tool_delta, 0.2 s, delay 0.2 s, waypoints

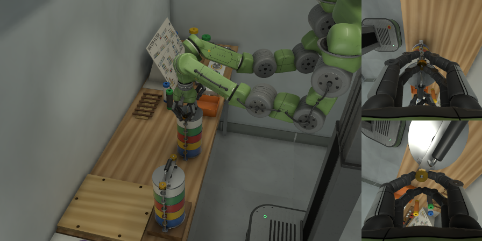R 47 966 1357, 0 100 0, -97 0 -24, 19, tips 19 -17 146, 18 18 146, -18 7 142, -18 -6 142. L 10 952 1192, -1 100 2, -97 -2 25, 6, tips 18 11 147, 18 -11 147, -18 -10 146, -18 11 146. Base. Camera 1224, 0 63 77, 100 1 0

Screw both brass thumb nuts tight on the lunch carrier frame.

R502492501501500569484t500522489i500466483m500481490r500520489 L501499519502502500501t500500500i500500500m500494505r500507504 B500500500
